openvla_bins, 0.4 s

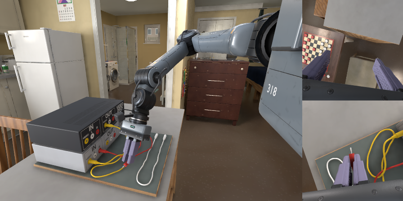R -76 196 524, -24 97 -11, -87 -16 48, 10. L -313 45 -61, -18 80 57, 95 28 -10, 94. Base. Camera 428, 0 -95 -32

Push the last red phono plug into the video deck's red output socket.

126 96 139 128 185 147 1 128 128 128 128 128 128 255 128 128 128
